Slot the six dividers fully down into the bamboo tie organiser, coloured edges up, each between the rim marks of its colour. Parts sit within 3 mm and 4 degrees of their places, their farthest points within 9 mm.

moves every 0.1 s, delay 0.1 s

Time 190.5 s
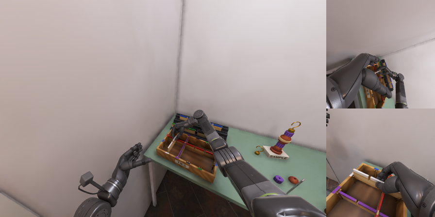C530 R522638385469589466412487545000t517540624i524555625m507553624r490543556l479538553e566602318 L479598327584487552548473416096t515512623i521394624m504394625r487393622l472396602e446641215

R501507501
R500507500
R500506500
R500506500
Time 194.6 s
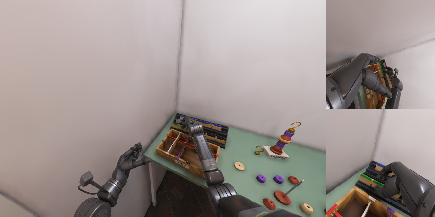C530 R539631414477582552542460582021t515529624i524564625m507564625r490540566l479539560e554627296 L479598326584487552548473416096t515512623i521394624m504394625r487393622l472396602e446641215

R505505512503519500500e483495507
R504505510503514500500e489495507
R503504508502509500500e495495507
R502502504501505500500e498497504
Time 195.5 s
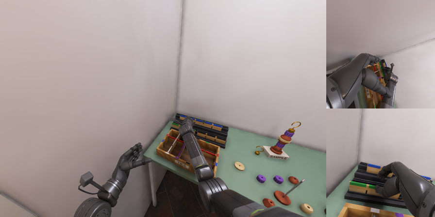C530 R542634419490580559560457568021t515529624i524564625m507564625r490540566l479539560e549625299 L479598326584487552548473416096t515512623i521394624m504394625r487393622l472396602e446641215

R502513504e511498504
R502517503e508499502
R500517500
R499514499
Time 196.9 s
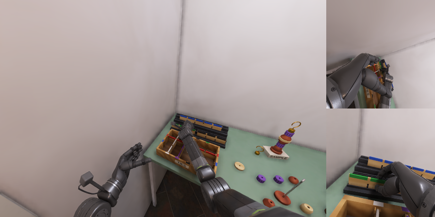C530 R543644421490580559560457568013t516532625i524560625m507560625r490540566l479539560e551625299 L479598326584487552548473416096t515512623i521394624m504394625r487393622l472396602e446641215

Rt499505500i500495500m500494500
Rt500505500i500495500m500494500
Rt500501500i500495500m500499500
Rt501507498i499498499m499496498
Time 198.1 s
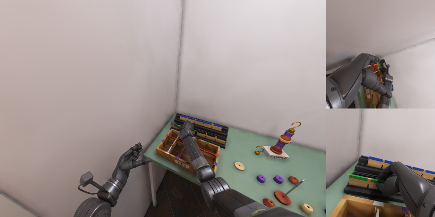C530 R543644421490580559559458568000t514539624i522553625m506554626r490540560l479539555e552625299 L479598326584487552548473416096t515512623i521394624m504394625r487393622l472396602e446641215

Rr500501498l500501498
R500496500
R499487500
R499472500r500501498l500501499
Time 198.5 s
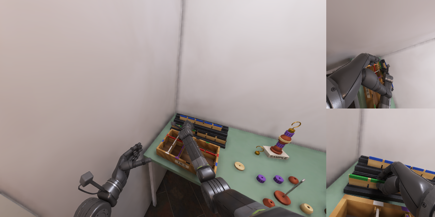C530 R543644421490580559559458568000t514539624i522553625m506554626r490541558l479540553e552625299 L479598326584487552548473416096t515512623i521394624m504394625r487393622l472396602e446641215

R500458499
R502460491502506499500e503498503
R504474479505516499500r499502499l500501499e502504494
R505489470507523498500e500508490
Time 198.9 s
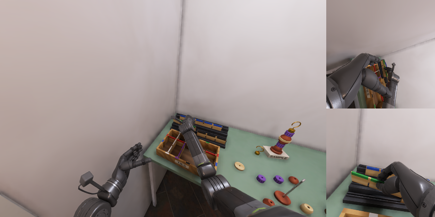C530 R543629419492579560562456566000t515539624i522553625m506552625r490542556l478541552e552623300 L479598326584487552548473416096t515512623i521394624m504394625r487393622l472396602e446641215

R506495466507526498500e499507491
R507498466506527498500e498503496
R508499465504528499500e498499501
R508499464502528500500e496496505
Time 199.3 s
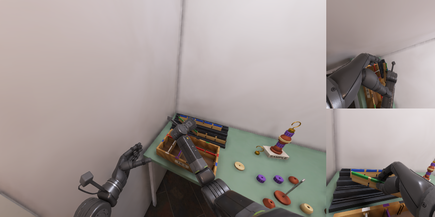C530 R548626405520573565580450532000t515539624i522553625m506552625r490543556l478542551e552626297 L479598326584487552548473416096t515512623i521394624m504394625r487393622l472396602e446641215

R509499464501528501500e490497505
R510498463500528502500
R510498461498528504500
R512498460497527507500e478500498
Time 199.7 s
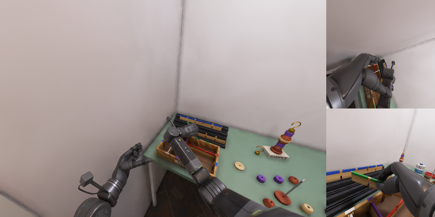C530 R552626391540573556587451501000t515539624i522553625m506552625r490543556l478542551e549625298 L479598326584487552548473416096t515512623i521394624m504394625r487393622l472396602e446641215

R513499460498527510500e478501495
R513500461498525513500e469502490
R513501462499523514500t502528487e460502485
R513504464500521514500e461501484
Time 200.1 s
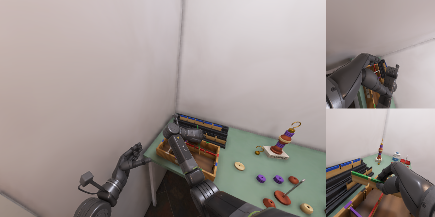C530 R558626374546580537588464469000t515539624i522553625m506552625r490543556l478542551e539626296 L479598326584487552548473416096t515512623i521394624m504394625r487393622l472396602e446641215

R511506468501517513500e469499487
R509506475501513511500e478499489
R507505482501509508500e487500492
R505503488501505504500e493501495
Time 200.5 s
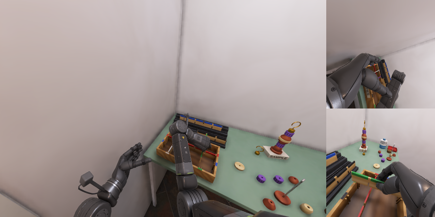C530 R562628360538588528583481447000t514539624i522553625m506552625r490543556l478542551e526626290 L479598327584487552548473416096t515512623i521394624m504394625r487393622l472396602e446641215

hold
hold
hold
hold
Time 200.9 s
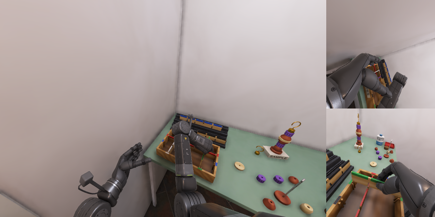C530 R563629357536589527581485444000t514539624i522553625m506552625r490543556l478542551e524626289 L479598326584487552548473416096t515512623i521394624m504394625r487393622l472396602e446641215

hold
R500500501
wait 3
Rt501528487i499488495l501498502
hold
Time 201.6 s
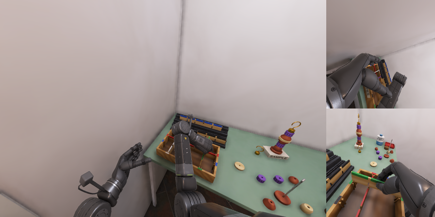C530 R563630358536589527581484444000t514539624i522553625m506552625r490543556l478542551e524626289 L479598326584487552548473416096t515512623i521394624m504394625r487393622l472396602e446641215

hold
Rl502498502
hold
hold
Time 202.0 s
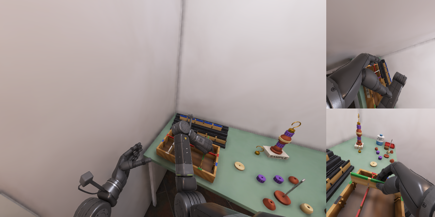C530 R563630358536589527581485444000t514538624i524552625m506552625r490543556l479539553e524626289 L479598326584487552548473416096t515512623i521394624m504394625r487393622l472396602e446641215

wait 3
R500501499500502501500
R500503499499503501500
hold
hold
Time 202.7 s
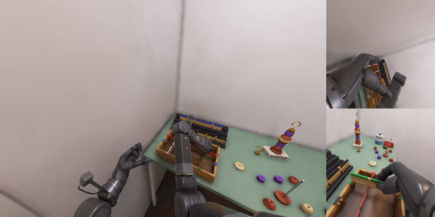C530 R563631357536590525580485442000t514538624i524552625m506552625r490543556l479538554e524626289 L479598326584487552548473416096t515512623i521394624m504394625r487393622l472396602e446641215

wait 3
R499503499500500499500
R499508499
R499510499e504504495
R500509499e506504496
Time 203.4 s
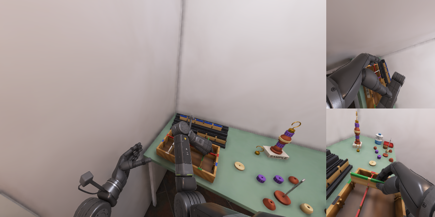C530 R563632357537590525580484442000t514538624i524552625m506552625r490543556l479538554e524626289 L479598326584487552548473416096t515512623i521394624m504394625r487393622l472396602e446641215

R500506500e505503497
R500504500
R499502499500500500500
hold
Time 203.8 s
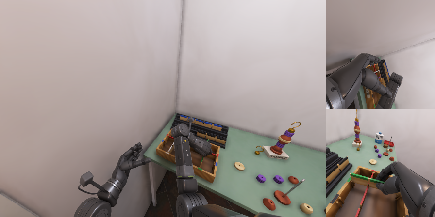C530 R563635357537589525580484442000t514538624i524552625m506552625r490543556l479538554e526628288 L479598327584487552548473416096t515512623i521394624m504394625r487393622l472396602e446641215

hold
R499499499
R500499501
R502499503
R502500504
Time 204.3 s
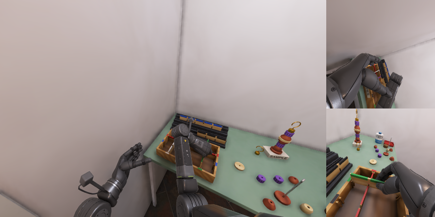C530 R563636357537590525580484442000t514538624i524552625m506552625r490543556l479538554e526628288 L479598326584487552548473416096t515512623i521394624m504394625r487393622l472396602e446641215

hold
R501501502
R502502502
R501504502e505502499
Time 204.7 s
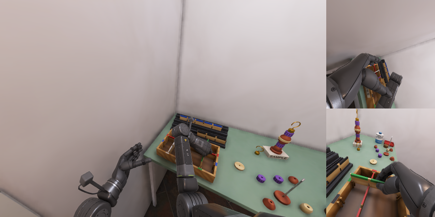C530 R564636358537590525579484441000t514538624i524552625m506552625r490543556l479538554e526627289 L479598327584487552548473416096t515512623i521394624m504394625r487393622l472396602e446641215

R501505502e506503499
R502506502
R501507502
R501508501
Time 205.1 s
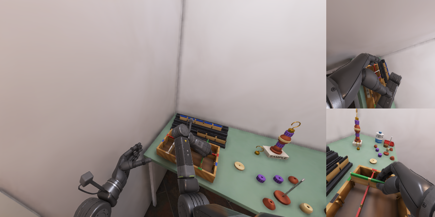C530 R564637358537589525579484441000t514538624i524552625m506552625r490543556l479538554e528628289 L479598327584487552548473416096t515512623i521394624m504394625r487393622l472396602e447641215

R501508501
R501508501e505503498
R501507502e506502499
R501507502e505502499
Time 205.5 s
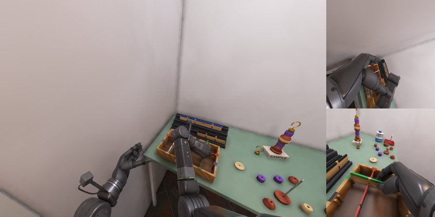C530 R564640358537589526579484441000t514538624i524552625m506552625r490543556l479538554e528629287 L479598327584487552548473416096t515512623i521394624m504394625r487393622l472396602e447641215

R501506502
R501507501
R501509502
R501511502e505502498
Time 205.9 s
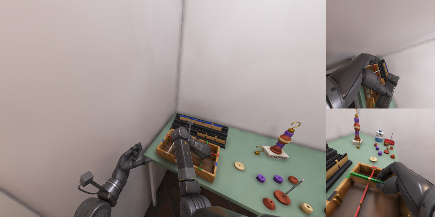C530 R564641358537589526579484441000t514539624i524552625m506552625r490543556l479538554e529629287 L479598327584487552548474416096t515512623i521394624m504394625r487393622l472396602e447641216

R501508501e506502498
R501507501e505502498
R501507501e504502499
R500506501e504502499
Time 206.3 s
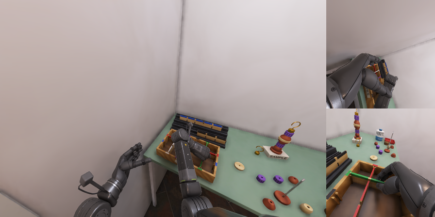C530 R564645358537589526579484441000t514538624i524552625m506552625r490543556l479538554e531630286 L479598327584487552548473416096t515512623i521394624m504394625r487393622l472396602e446641215

R500506501
R501506501
hold
R500503501
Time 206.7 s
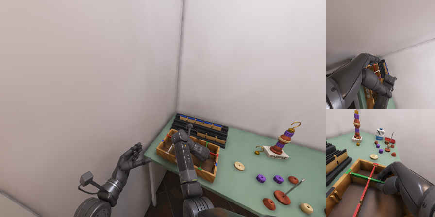C530 R564647358537589526579484441000t514538624i524552625m506552625r490543556l479538554e532631286 L479598327584487552548473416096t515512623i521394624m504394625r487393622l472396602e446641215

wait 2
R500501501t501520492i498492497m499491496l500500501
R500499501t500506498i499498499m500497499l500500501
R501498501t500499500i500501500m500501500l501500500
R500496501t500499500i500501500l501500500
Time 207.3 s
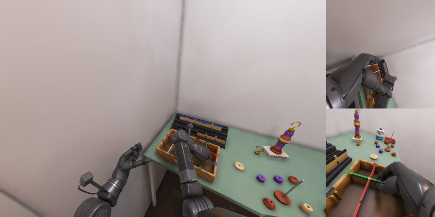C530 R564646358537589526579484441000t514538624i524553625m505553625r490543556l479538554e532630286 L479598327584487552548473416096t515512623i521394624m504394625r487393622l472396602e446641215

R500487501t500499500i500502500m500502500e493497502
R500476500501498500500t500499500i500502500m500502500e490496502
R500467499502490501500t501495500i500506500m500507500r500499502l500500501e502501498
R502463501504482502500t501493500i500509501m500509500r500498503l500500503e517507495
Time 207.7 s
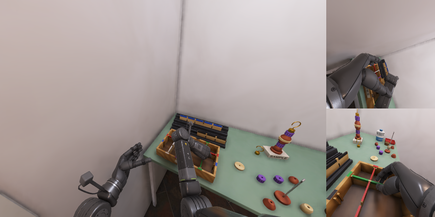C530 R564641358536589526580484442005t513536624i524555625m506555626r490543556l479538554e529629286 L479598326584487552548473416096t515512623i521394624m504394625r487393622l472396602e446641215

R504467512504476502500r500498507e526506500
R506475526503473501500t501497500r500500504e524502506
R507483536502472501500r500500503l501500502e522499509
R507489541502473500500r500500502e521498510
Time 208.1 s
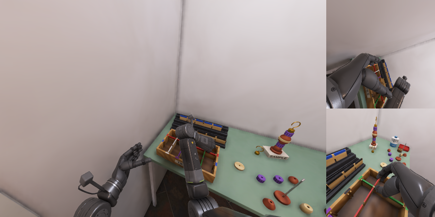C530 R565628364523589540595489470020t514529624i524563626m506564626r490541562l479538557e538631287 L479598327584487552548474416096t515512623i521394624m504394625r487393622l472396602e446641215

R508491543502473499500e523497511
R508491544502473497500r500500502l500501501e533495513
R508490545502472496500r500500502e541492514
R508491546502473495500l500501501e538489514
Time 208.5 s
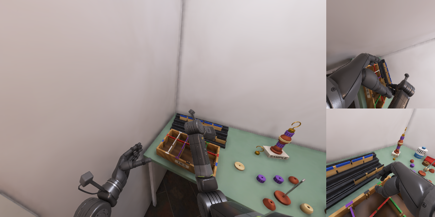C530 R568624382507587548599487509020t515529624i524564626m506564626r490541564l479538558e549630291 L479598326584487552548473416096t515512623i521394624m504394625r487393622l472396602e446641215

R508491547503474493500r500499501e532488514
R507492547504474492500r500499501
R507493546506475491500
R507495545507477491500
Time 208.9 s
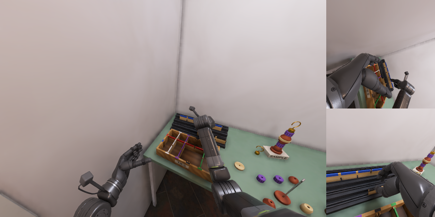C530 R571620402496586551586477546020t515529624i524564626m506564626r490541566l479539559e563624298 L479598326584487552548473416096t515512623i521394624m504394625r487393622l472396602e446641215

R506500539507480491500
R506504532507484493500
R504506524506489495500
R502507517504493497500
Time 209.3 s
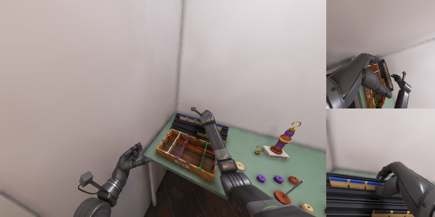C530 R574620419491582557565462566020t515529624i524564626m506564626r490540566l479539559e571618302 L479598326584487552548473416096t515512623i521394624m504394625r487393622l472396602e446641215

R501505509502496499500
hold
R499499499501500500500
hold
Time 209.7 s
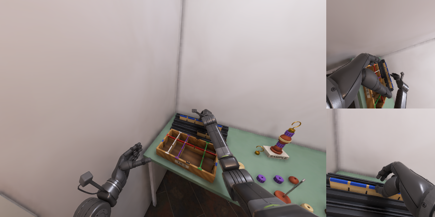C530 R575622424489580559559458569020t515529624i524564626m506564626r490540566l479539559e573617303 L479598326584487552548473416096t515512623i521394624m504394625r487393622l472396602e446641215

hold
hold
hold
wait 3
R500505501
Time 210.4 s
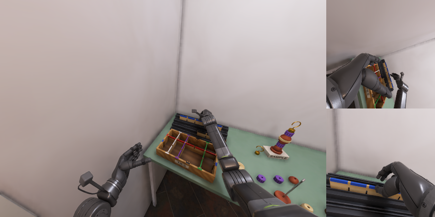C530 R575622424489580559559457568020t515529624i524564626m506564626r490540566l479539559e573617303 L479598326584487552548473416096t515512623i521394624m504394625r487393622l472396602e446641215

R501512502
R501517502
R500517500
R499513499
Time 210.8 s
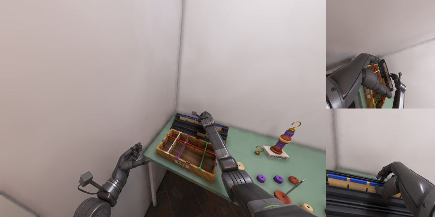C530 R575628425489580559559457568020t515529624i524564626m506564626r490540566l479539559e572618302 L479598326584487552548473416096t515512623i521394624m504394625r487393622l472396602e446641215

R499509499
hold
hold
R499499499
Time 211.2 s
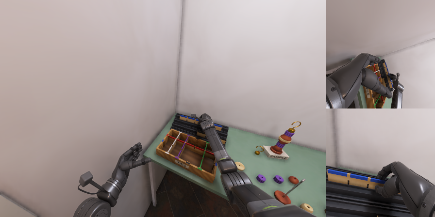C530 R575631424489580559559457568020t515529624i524564626m506564626r490540566l479539559e571619302 L479598326584487552548473416096t515512623i521394624m504394625r487393622l472396602e446641215

hold
Rt500503500i500495500m501497500
Rt500506500i500493500m501494500
R499499500i500493500
Rt500505500i499493500m500494500
Rt500505500i499493500m500494500
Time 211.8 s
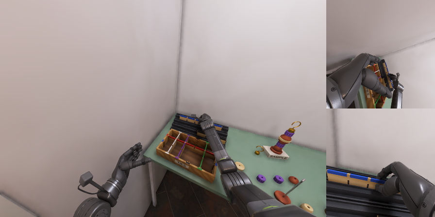C530 R575632425489580559559457568009t515534625i524557626m507559626r490540566l479539559e571619302 L479598326584487552548473416096t515512623i521394624m504394625r487393622l472396602e446641215

Rt500505500m500494500
Rt500501499m500499499
Rt501512496i498492497m499495497r500500499l500500499
R500500499t503523490i497487494m499491494r500500497l500500497
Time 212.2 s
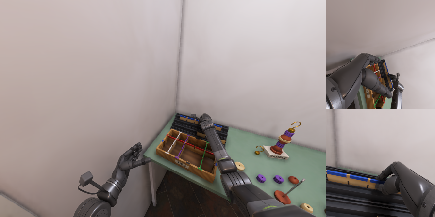C530 R575631425489580559559457568004t515535625i524553626m507554625r490540566l479539559e571619302 L479598326584487552548473416096t515512623i521394624m504394625r487393622l472396602e446641215

Rt504531486i496485493m499488493l501500497
Rr500500497
R500499500m498488494r500500497l501501498
R500498500i499485493l501501498
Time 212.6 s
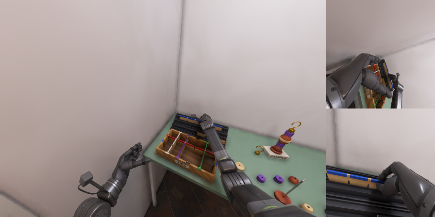C530 R575632424489580559559458568000t514538624i520552626m508553624r490540562l479539556e571619302 L479598326584487552548473416096t515512623i521394624m504394625r487393622l472396602e446641215

R500492500i499484493r500500497l500500498
R499482499i498485493l500500498
R497470496i494487494r500501497l500500498e506494503
R493465490499500500500e508495501
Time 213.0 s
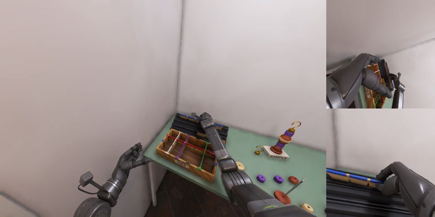C530 R575627424489580559560458568000t515537624i527549625m506553625r490540559l479540554e571618302 L479598326584487552548473416096t515512623i521394624m504394625r487393622l472396602e446641215

R484475474497499501500i493490495r500501498l500501498
R475492459495498503500
R472502452494498503500
R471504451494498503500i497486494r500501499l500501499
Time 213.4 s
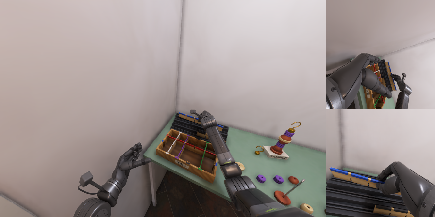C530 R568620412486583555559463571000t514538624i522551625m506552624r490541557l478541552e574621298 L479598326584487552548473416096t515512623i521394624m504394625r487393622l472396602e446641214

R471506451494498504500
R471507451494497504500
R471507451494497503500i497485493m499490494r499501499e498515475
R471506451493498503500e497513476
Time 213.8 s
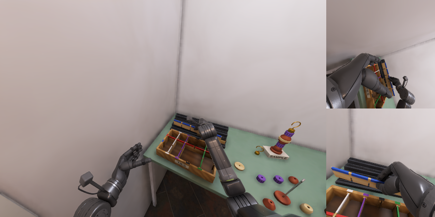C530 R556623392481586548559471576000t514538624i523551626m506552624r490542556l478542551e573629287 L479598326584487552548473416096t515512623i521394624m504394625r487393622l472396602e446641215

R472507453493498503500e494512477
R473508456494498504500e493511476
R476509462495498503500
R480509468496498502500
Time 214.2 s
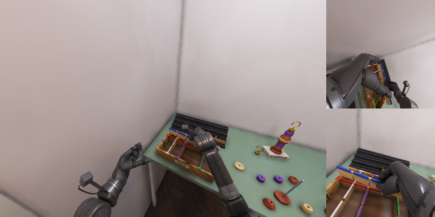C530 R544626372475588540558480579000t514538624i520552626m504551624r490543556l478542551e571634277 L479598327584487552548474416096t515512623i521394624m504394625r487393622l472396602e446641215

R485508476497499502500t504529486i499484493m502491496
R489506483497499501500
R494503492
Ri502483493
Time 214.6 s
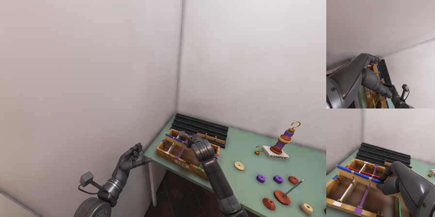C530 R539629363473589536557485581000t513538624i517552625m507551624r490543556l478542551e568637270 L479598327584487552548474416096t515512623i521394624m504394625r487393622l472396602e446641215

hold
hold
Rt503529486i496488494m497489493
Rt504529486i496491495m497487492
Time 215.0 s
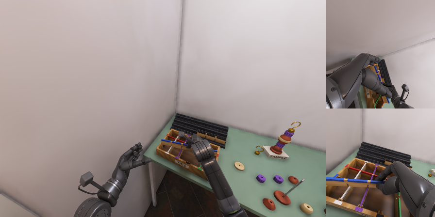C530 R538630363473590535557485581000t514538624i525549625m508554625r490543556l478542551e568637269 L479598327584487552548473416096t515512623i521394624m504394625r487393622l472396602e446641215

hold
Rt505528487i497487495m498488494
Ri496488495m496487493
hold
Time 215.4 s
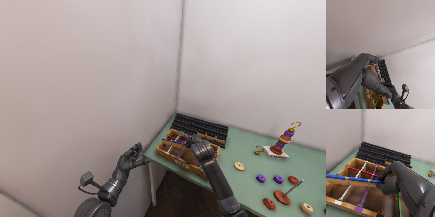C530 R538630363473590535557485581000t514538624i524550625m508554625r490543556l478542551e568637269 L479598327584487552548473416096t515512623i521394624m504394625r487393622l472396602e446641215

hold
Rl501498502
hold
hold
Rl502498502
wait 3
